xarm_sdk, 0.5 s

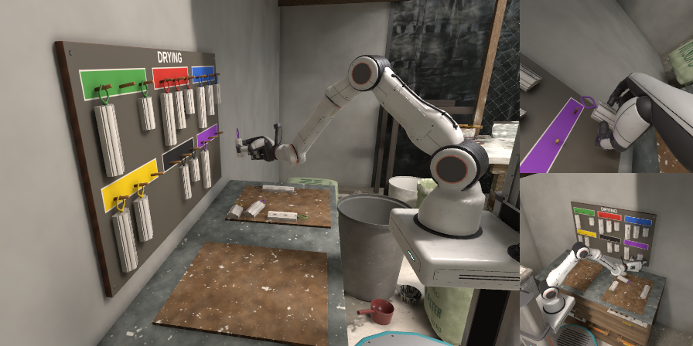R 736 -506 1040, 99 -8 -11, -8 -100 -1, 25, tips 23 35 155, 24 98 156, 9 64 89, -14 61 80, -31 60 72. Base. Camera 506 857 1382, 9 -94 -32, -100 -9 -1
arm.set_servo_cartesian([735.5, -506.4, 1040.1, -175.9, -83.5, -8.7])
arm.set_gripper_position(157)
arm.move_thumb(23.0, 34.5, 155.1)
arm.move_index(23.6, 98.0, 156.2)
arm.move_middle(9.1, 64.1, 89.2)
arm.move_ring(-14.1, 61.0, 79.6)
arm.move_little(-31.0, 59.6, 72.1)
base.move(0.0, 0.0, 0.0)

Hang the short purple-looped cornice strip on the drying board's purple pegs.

arm.set_servo_cartesian([778.3, -514.0, 1043.8, -138.7, -89.3, -47.0])
arm.set_gripper_position(62)
arm.move_thumb(23.8, 43.2, 152.5)
arm.move_index(24.4, 89.7, 153.3)
arm.move_middle(9.1, 63.3, 88.9)
arm.move_ring(-14.3, 61.4, 79.4)
arm.move_little(-30.4, 59.6, 72.1)
base.move(0.0, 0.1, 0.0)
